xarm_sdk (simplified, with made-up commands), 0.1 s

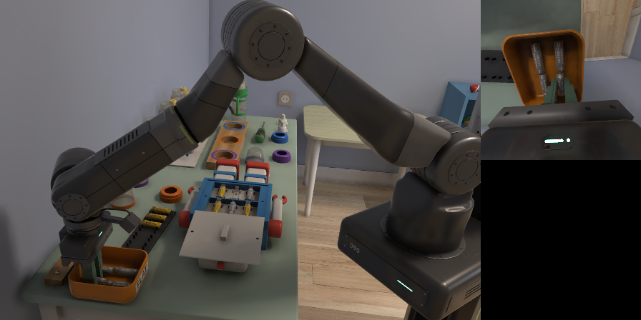R 666 -263 19, 0 0 -100, 62 78 0, 13. Base. Camera 776 386 585, -49 -75 -45, -85 53 4
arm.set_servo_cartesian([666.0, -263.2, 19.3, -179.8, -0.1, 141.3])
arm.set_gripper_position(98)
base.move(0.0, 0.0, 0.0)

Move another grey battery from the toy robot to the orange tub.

arm.set_servo_cartesian([666.0, -263.0, 19.4, -179.8, -0.1, 141.3])
arm.set_gripper_position(214)
base.move(-0.2, -0.1, 0.0)
